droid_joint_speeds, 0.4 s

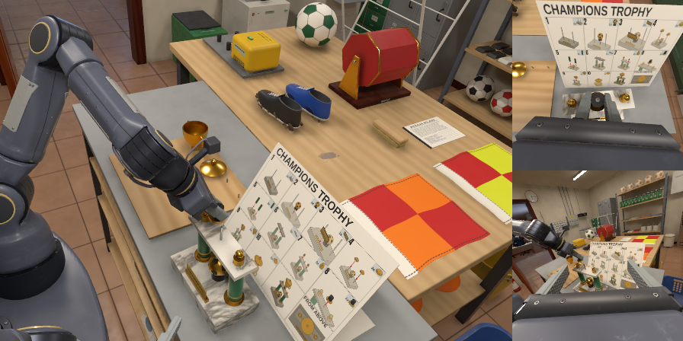R joints 19 -18 -45 120 58 92 64, 284 -344 357, 75 66 -7, 65 -75 -12, 110. L joints -11 33 53 105 107 -70 84, 439 -45 260, 59 -5 -80, -9 -100 0, 23. Torso joints 539. Base. Camera 155 -562 876, 44 62 -65, 86 -50 10

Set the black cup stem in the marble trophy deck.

[0.00, 0.00, 0.00, 0.00, 0.00, 0.00, 0.00, 0.00, -0.02, 0.09, -0.05, -0.01, -0.08, 0.06, 0.00, 1.00, 0.000, 0.000, 0.000, 0.000]
